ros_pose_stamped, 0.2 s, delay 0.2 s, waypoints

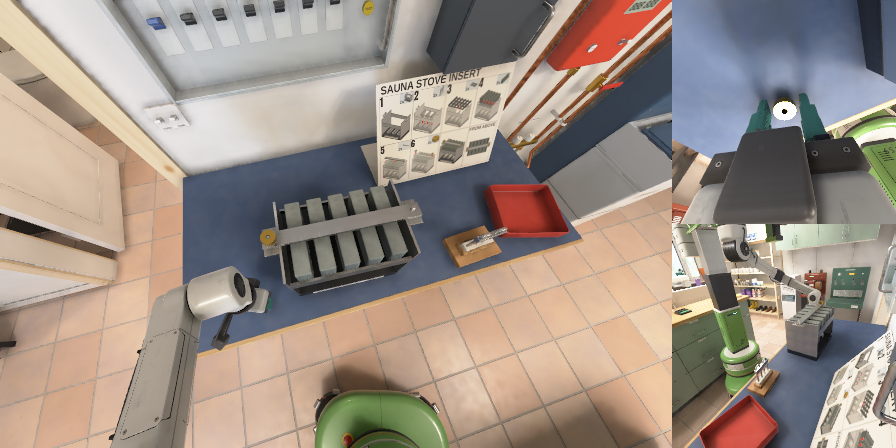R 548 403 13, 0 0 -100, -9 -100 0, 42. Camera 502 197 649, 41 1 -91, 3 -100 0
pose: {position: {x: 0.5478, y: 0.4032, z: 0.0132}, orientation: {x: 0.999, y: -0.047, z: -0.002, w: 0.000}}
gripper: {position: 0.0421}

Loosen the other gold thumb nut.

pose: {position: {x: 0.5480, y: 0.4024, z: 0.0440}, orientation: {x: 0.999, y: -0.047, z: -0.002, w: 0.000}}
